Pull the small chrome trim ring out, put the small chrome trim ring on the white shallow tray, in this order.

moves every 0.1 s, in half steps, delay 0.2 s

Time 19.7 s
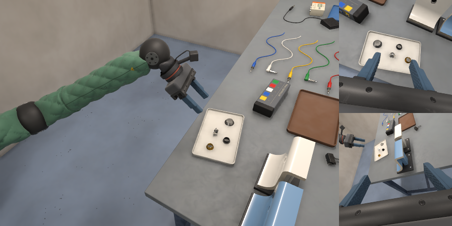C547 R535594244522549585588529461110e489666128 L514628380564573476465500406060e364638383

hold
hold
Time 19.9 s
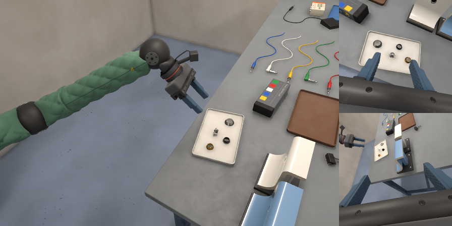C547 R535594244522549585588529461110e489666128 L514628380564573476465500406060e364638383

done
